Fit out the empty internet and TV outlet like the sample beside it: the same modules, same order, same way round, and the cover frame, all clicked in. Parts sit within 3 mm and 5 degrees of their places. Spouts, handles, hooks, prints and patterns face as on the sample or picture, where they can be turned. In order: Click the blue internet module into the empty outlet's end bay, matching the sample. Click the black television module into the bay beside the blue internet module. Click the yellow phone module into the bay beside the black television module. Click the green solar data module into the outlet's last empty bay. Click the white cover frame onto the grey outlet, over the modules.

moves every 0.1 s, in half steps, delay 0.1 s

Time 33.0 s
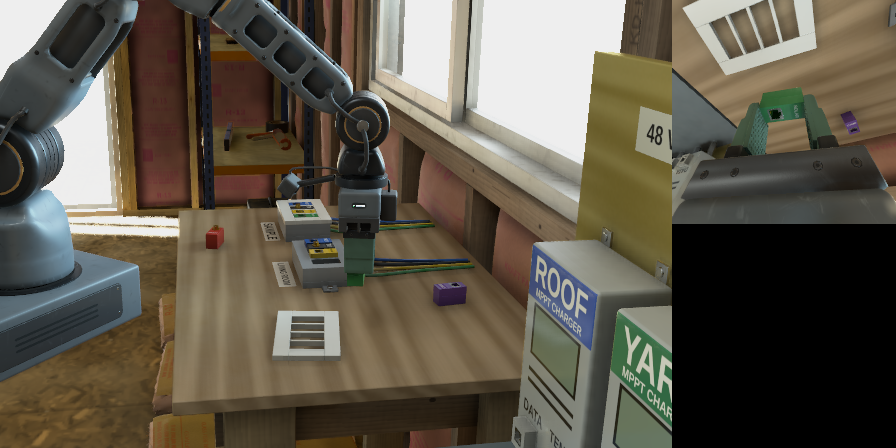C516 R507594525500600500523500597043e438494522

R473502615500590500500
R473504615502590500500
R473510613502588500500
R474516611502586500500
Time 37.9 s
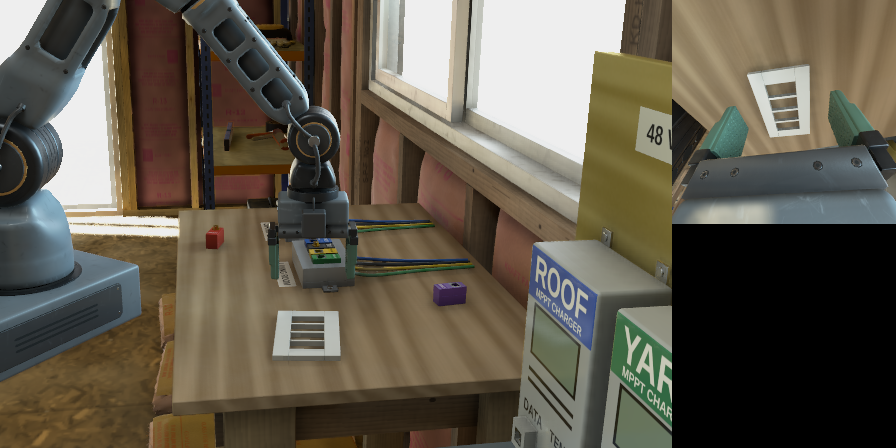C516 R492603522500600500600500505094e434491519

R496550463
R499536484
R499518496
hold
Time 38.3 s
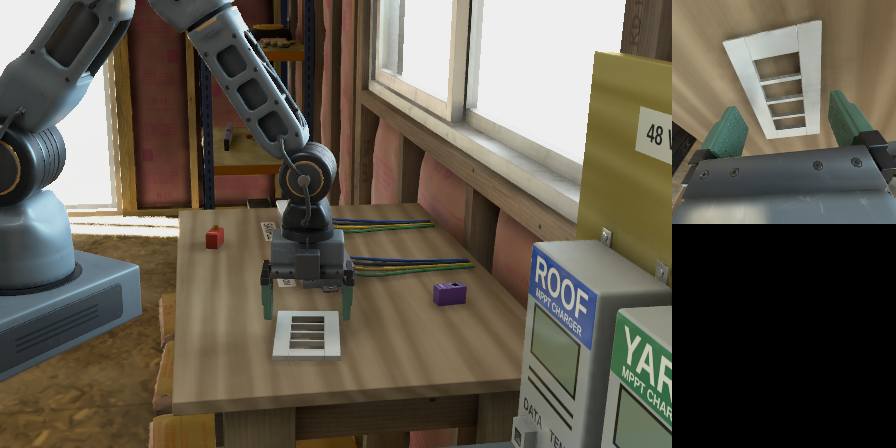C516 R491612515500600501600500503094e439495517

R502502500
hold
R500502500
R500510500
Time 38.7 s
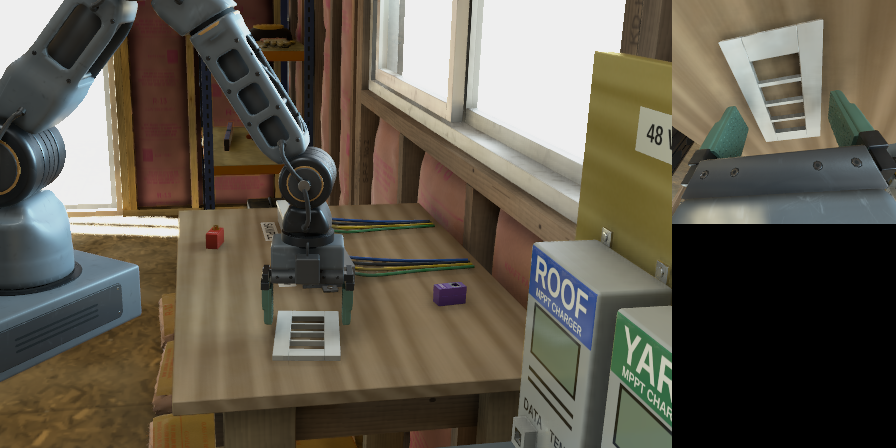C516 R491612515500600500600500503094e439495517

R500520498
R502524498
R500522498
R500516500
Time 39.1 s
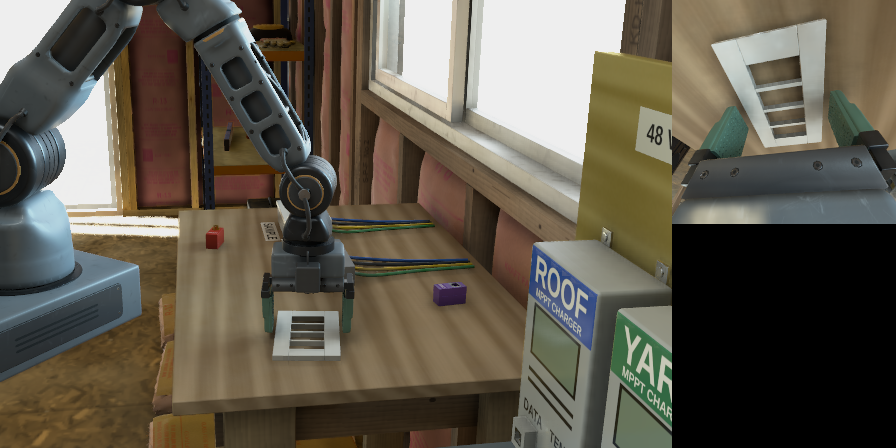C516 R491616514500600500600500503094e442497517

R500512500500500500460
R500506500500500500460
R500502500500500500460
hold
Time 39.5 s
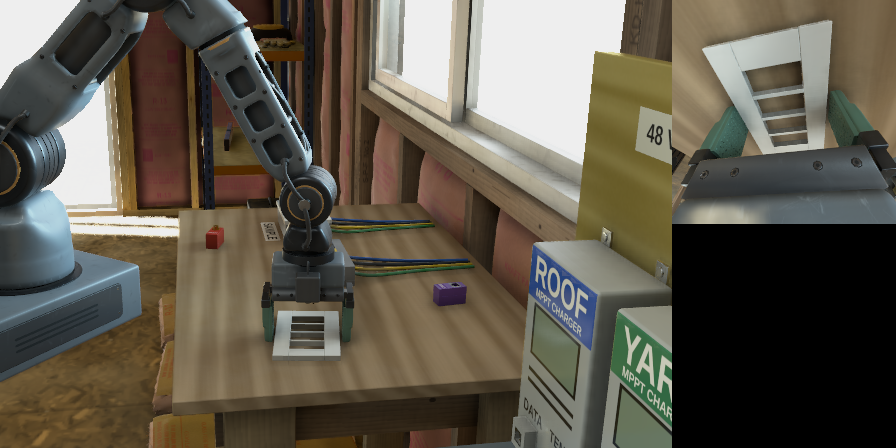C516 R491618514500600500600500503093e443498517

R500500500500500500460
R500500500500500500490
R500498500500500500490
R500488502500500500490
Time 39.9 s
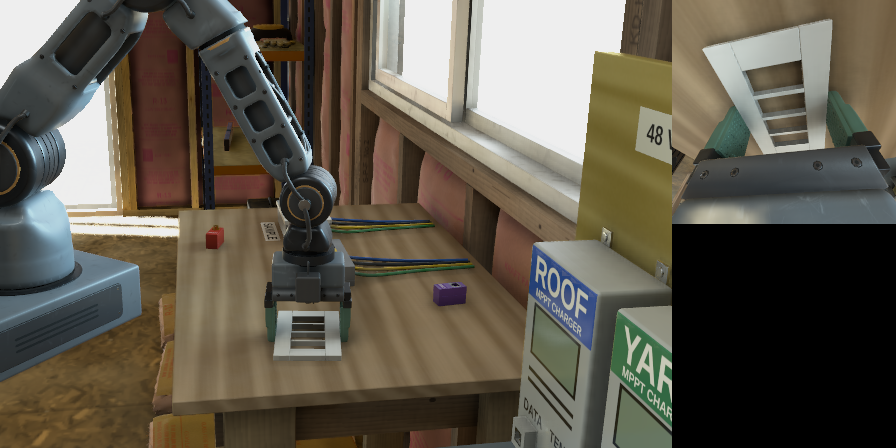C516 R491618514500600500600500503086e443498517

R499472504
R500448514
R501430531500498500500
R504430563500494500500
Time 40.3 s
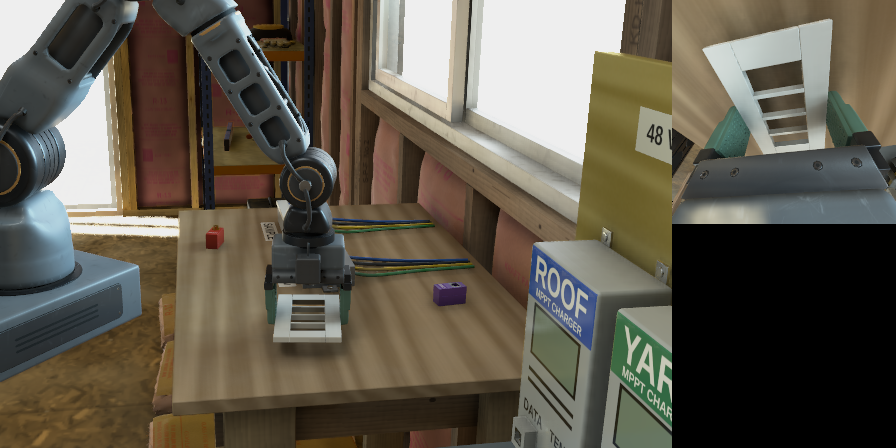C516 R491608517500600500600500504086e437493519

R507442594500494500500
R508460615500492500500
R507476621500492500500
R506490625500492500500
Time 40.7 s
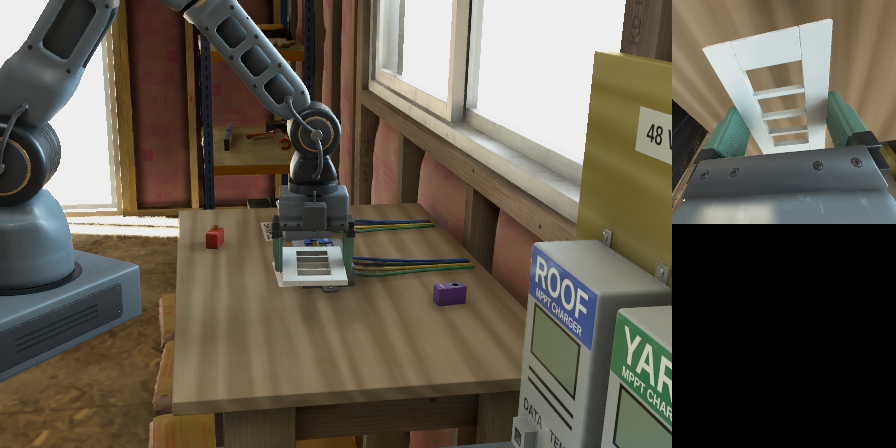C516 R492599540500600499600500509086e432491528

R508500625502492500500
R508508625502492500500
R508512623502492500500
R507520608500492500500
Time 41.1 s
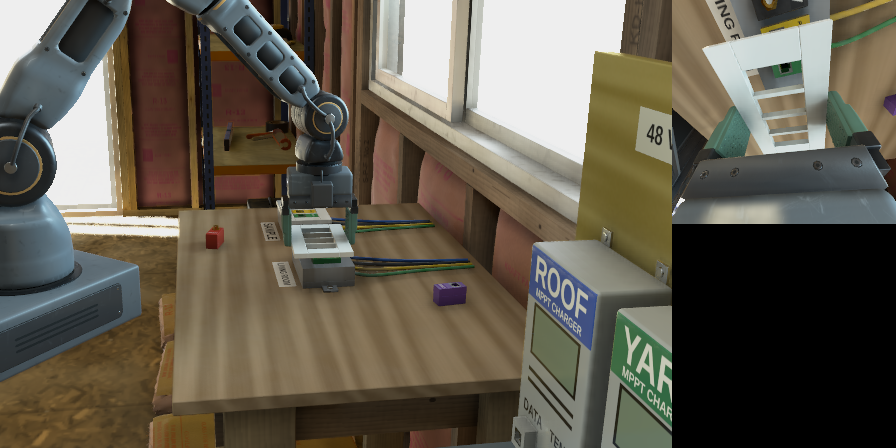C516 R493600566500600500599500515086e435495539

R506528588502494500500
R503530555502496500500
R502526527
R501516508
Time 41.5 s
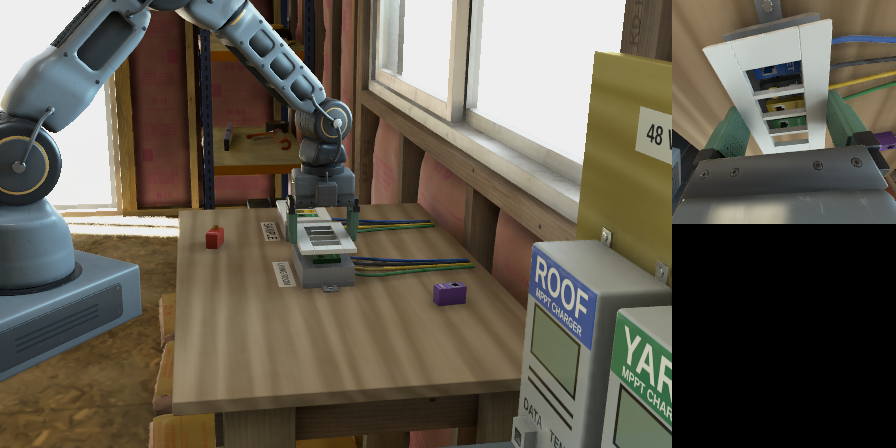C516 R494605579500600500598500518086e438500546

hold
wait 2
R500502498
R500504498
R500510500
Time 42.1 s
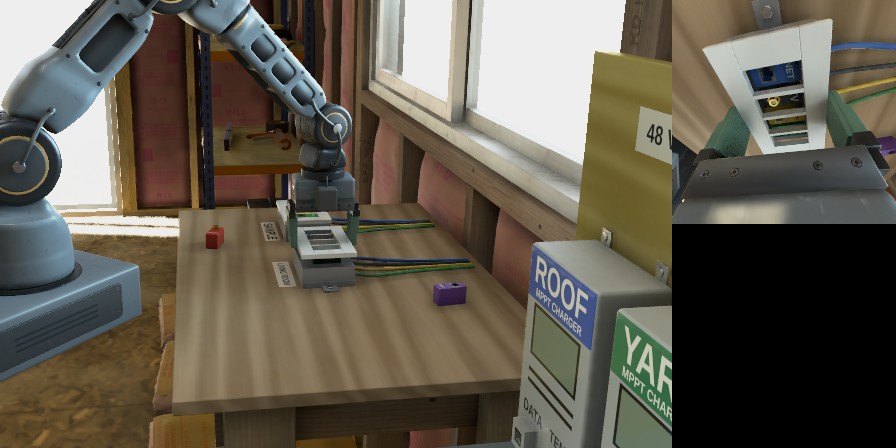C516 R494606579500600500598500518086e439501547

R500516500
R500512500
hold
hold
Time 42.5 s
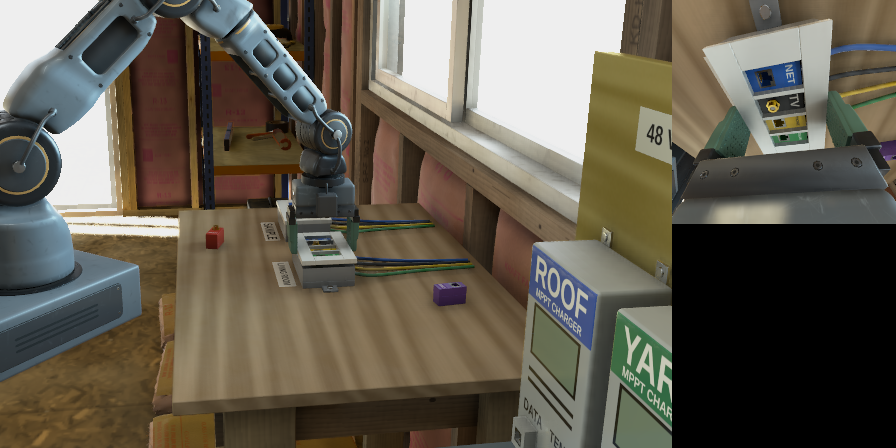C516 R494609579500600500598500518086e440502547

R500506500
R500512500
R500516500
R500520500
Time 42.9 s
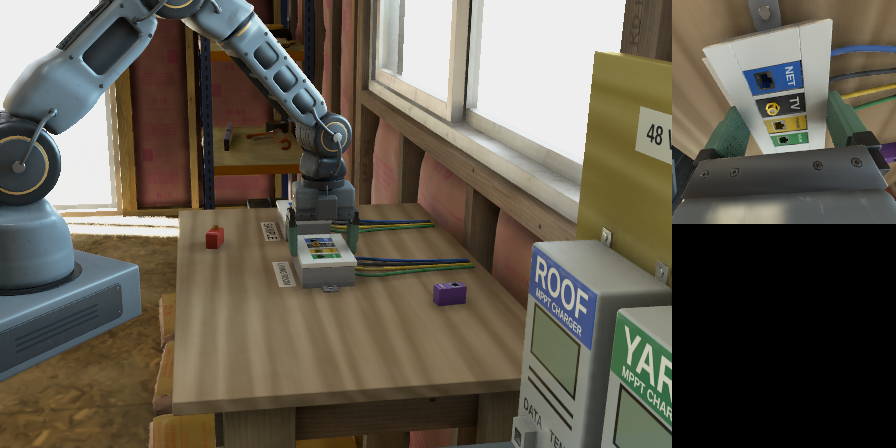C516 R494610579500600500598500518086e440502547

R500526500
R500532500
R500532500
hold
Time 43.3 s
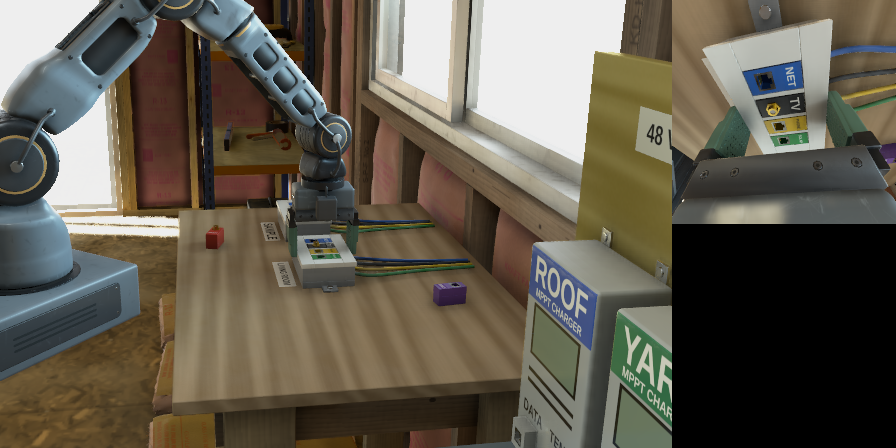C516 R494610579500600500598500518086e441503548

hold
R500518500
R500506500500500500510
R500504500
hold
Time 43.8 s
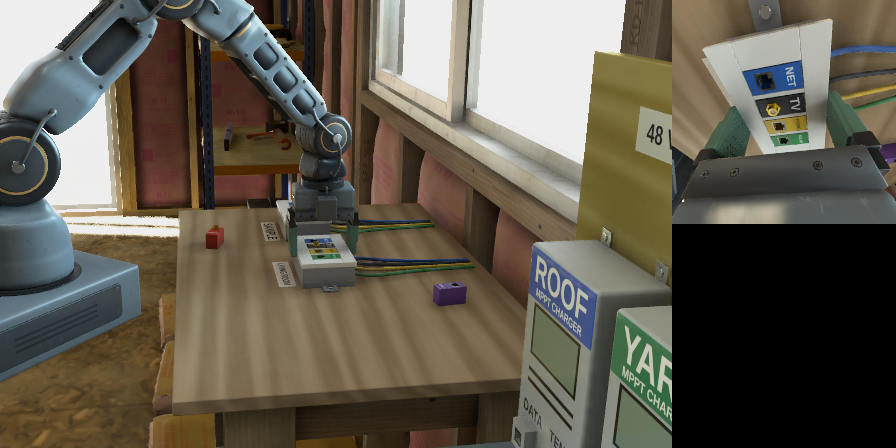C516 R494610579500600500598500518086e440502547

hold
R500498500
R500486500
R500472500
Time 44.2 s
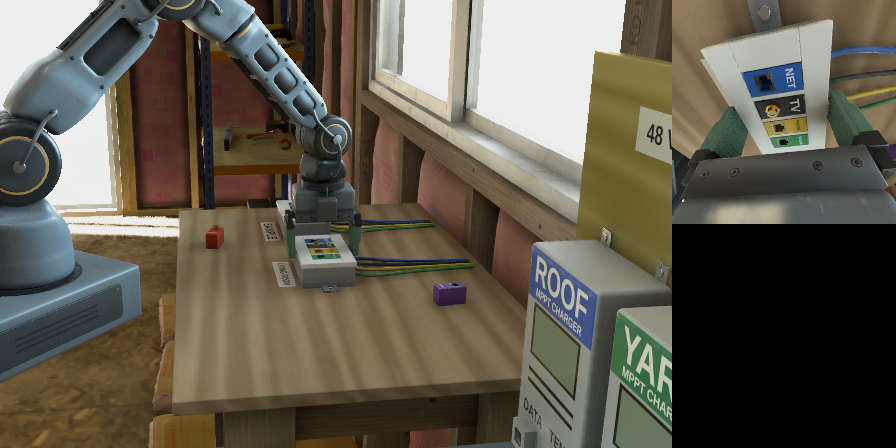C516 R494610579500600500598500518094e440502547

R496448497
R487428492
R476420486
R467424480
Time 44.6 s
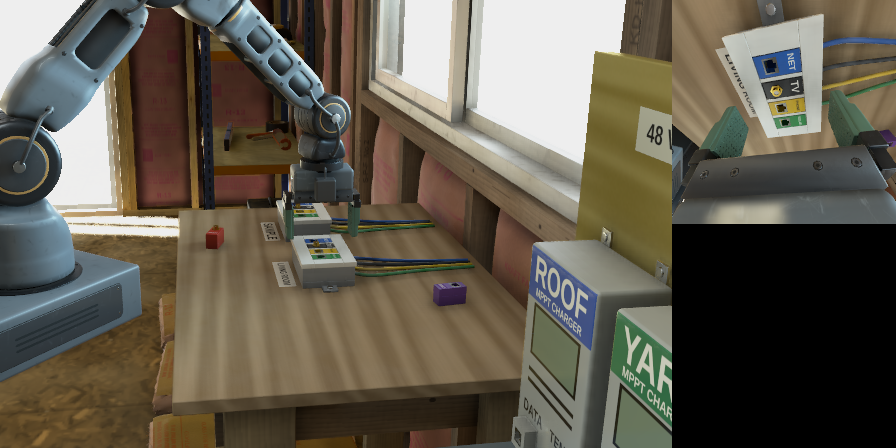C516 R492598578500600500598500518094e433495543

R468444483
R476464486
R487484494
hold
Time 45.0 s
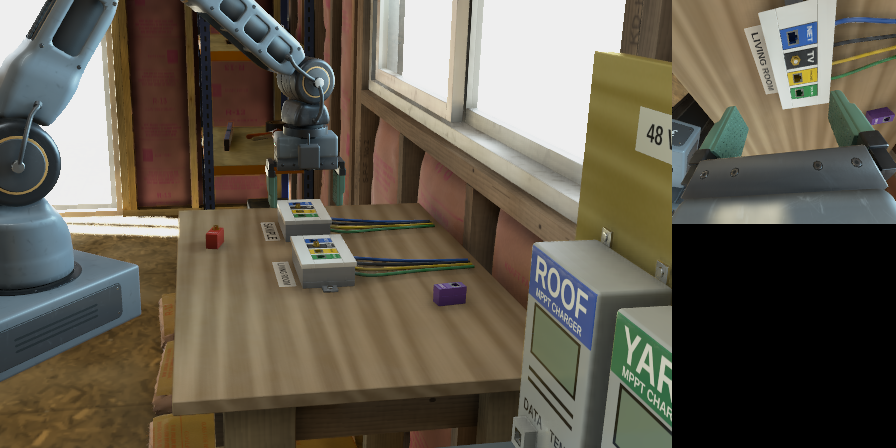C516 R486587575500600500598500518094e425489539

hold
hold
hold
hold
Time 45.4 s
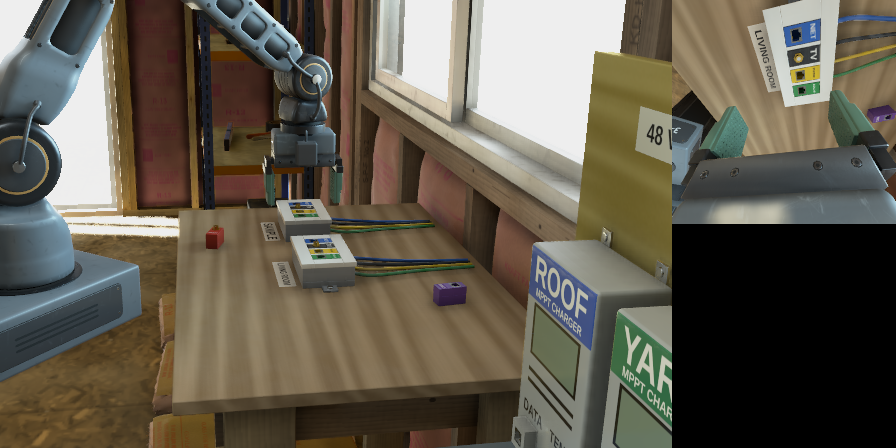C516 R486587575500600500598500518094e425489539

hold
hold
hold
hold
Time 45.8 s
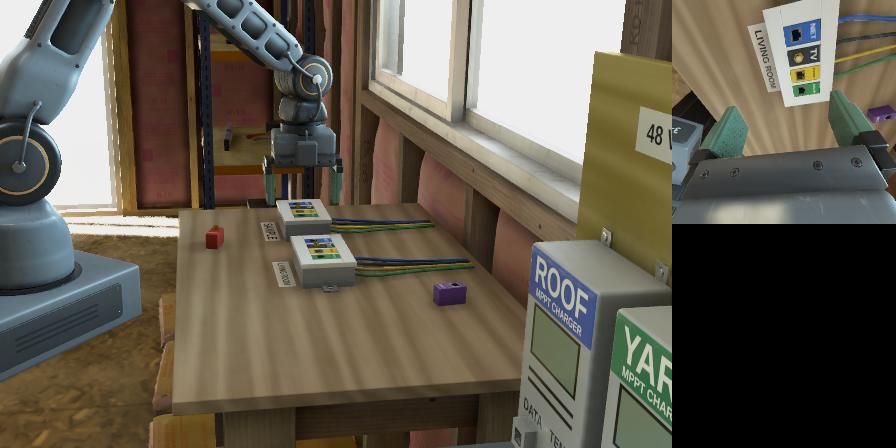C516 R486587575500600500598500518094e425489539

hold
hold
hold
hold
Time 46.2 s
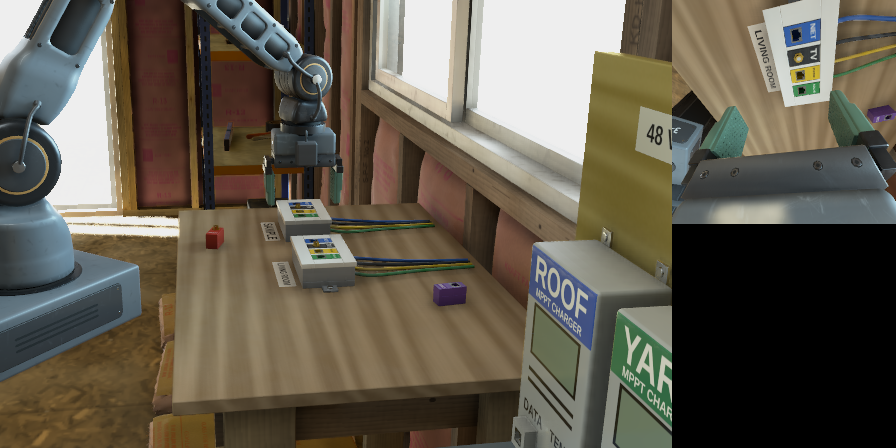C516 R486587575500600500598500518094e425489539

done
